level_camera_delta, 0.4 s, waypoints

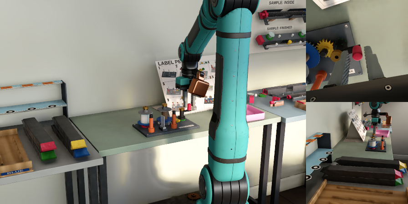R 152 492 1626, 1 100 1, 90 -1 44, 26. Camera 568, 0 28 96, 100 1 0

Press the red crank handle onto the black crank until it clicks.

R480428496500499500500
